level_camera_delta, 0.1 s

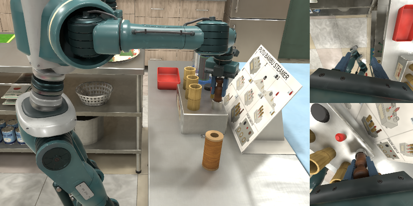R 251 517 1079, 1 100 -1, 88 -1 -48, 29. L -188 420 1408, 0 100 0, 97 0 -24, 61. Base. Camera 676, 1 47 88, 100 -3 0

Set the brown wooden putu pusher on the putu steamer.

R500504500500500500515 L500500500 B500500500
